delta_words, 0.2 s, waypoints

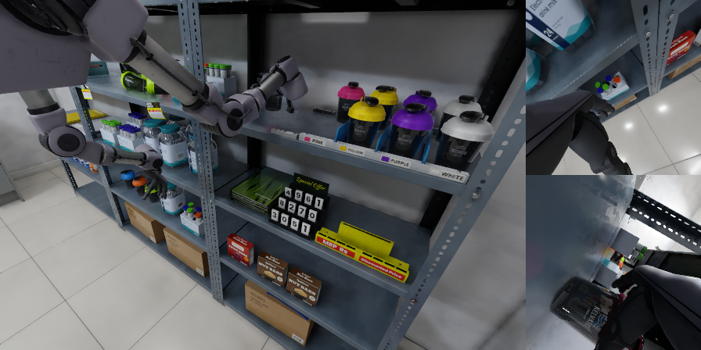R 48 189 1047, 20 16 97, -98 0 21, 96, tips 15 -12 123, 26 104 125, 5 106 126, -16 107 122, -40 102 103. L -489 671 923, -29 87 -40, -35 -49 -80, 96, tips 15 12 123, 26 -105 124, 5 -106 125, -16 -106 122, -40 -102 103. Base. Camera 1529, 2 50 87, 100 -3 0

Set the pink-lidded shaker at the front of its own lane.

R right 3 down 4 away 11 tipaway 0t500500500i500501500m500500500r500500500l500500500 L right 0 B500500500
